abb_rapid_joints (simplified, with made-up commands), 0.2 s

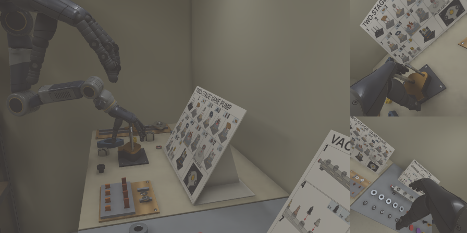R joints 96 63 -38 104 75 -106 -12, 327 -494 1255, 0 0 -100, 100 0 0, 96, tips 15 -12 123, 21 106 124, 4 106 125, -13 107 122, -28 104 102. L joints 2 -3 -27 101 -19 -66 24, 429 88 930, 0 6 -100, -100 3 0, 94, tips 15 8 124, 21 -100 126, 4 -101 126, -13 -102 122, -28 -100 105. Torso joints 751. Base. Camera 383 -959 1308, 21 94 -27, 97 -22 -2
T_ROB_R: MoveAbsJ [96.5,62.9,-38.3,103.8,75.3,-106.2,-12.0], v10, fine, tool0;
T_ROB_R: g_MoveTo 96.0;
T_ROB_R: Set_thumb [14.9,-12.0,123.1];
T_ROB_R: Set_index [21.1,105.6,124.2];
T_ROB_R: Set_middle [3.9,106.3,125.3];
T_ROB_R: Set_ring [-12.6,106.7,121.6];
T_ROB_R: Set_little [-28.2,104.4,102.2];
T_ROB_L: MoveAbsJ [2.4,-2.8,-27.1,101.2,-18.8,-65.7,24.1], v10, fine, tool0;
T_ROB_L: g_MoveTo 93.7;
T_ROB_L: Set_thumb [14.8,8.0,124.1];
T_ROB_L: Set_index [20.7,-99.9,125.5];
T_ROB_L: Set_middle [4.2,-101.4,125.6];
T_ROB_L: Set_ring [-12.5,-101.8,121.8];
T_ROB_L: Set_little [-27.6,-99.6,104.9];
Set_torso [751.2];
Set_base [0.0,0.0,0.0];

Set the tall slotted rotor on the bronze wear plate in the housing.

T_ROB_L: g_MoveTo 95.8;
T_ROB_L: Set_thumb [14.9,8.7,123.9];
T_ROB_L: Set_index [20.7,-102.6,125.7];
T_ROB_L: Set_middle [4.2,-102.0,125.5];
T_ROB_L: Set_ring [-12.5,-102.0,121.7];
T_ROB_L: Set_little [-27.7,-101.7,104.1];
